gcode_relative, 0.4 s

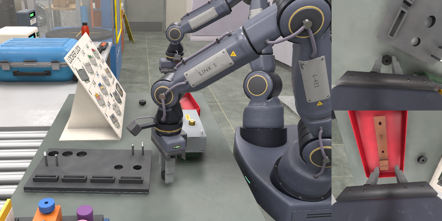R 352 -389 61, 1 -1 -100, 100 8 1, 45. L 434 164 26, 1 0 -100, 27 -96 0, 26. Base. Camera 515 888 505, -10 -92 -39, -100 10 2

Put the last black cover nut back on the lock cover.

T1 G91 G1 X77.0 Y9.9 Z17.6 A0.4 B0.3 C11.7 S44.6
T2 G91 G1 X-19.4 Y-18.4 Z43.9 A0.0 B-0.1 C13.0 S0.0
